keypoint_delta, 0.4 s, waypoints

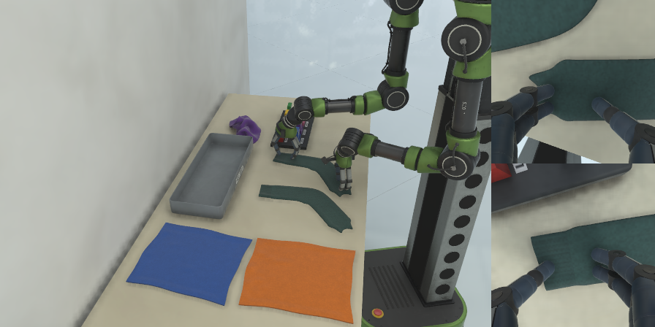R 129 1055 1652, 0 100 -1, 92 0 -39, 44, tips 0 -31 146, 12 30 147, -12 30 147. L 324 1054 1435, 0 100 0, -14 0 99, 45, tips 0 31 145, 12 -30 147, -12 -30 147. Base. Camera 1080, -2 55 83, 100 4 0

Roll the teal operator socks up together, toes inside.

R500506500504501498496501501t500500501i500500499m500500500 L500508500500499495499499504t500500500i500500500m500500500 B500500500
